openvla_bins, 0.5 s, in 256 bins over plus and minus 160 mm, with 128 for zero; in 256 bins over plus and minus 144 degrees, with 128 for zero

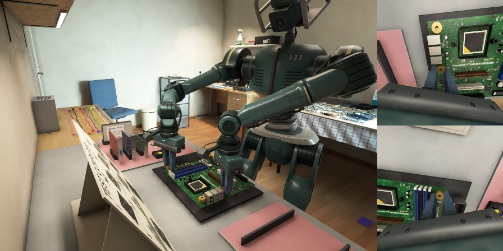R -70 147 803, 0 95 31, -80 -19 57, 19. L 116 190 672, 0 95 31, -24 -30 93, 19. Base. Camera 443, 1 -95 -31

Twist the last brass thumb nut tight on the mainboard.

129 128 127 128 144 134 30 128 129 127 128 145 133 30 128 128 128
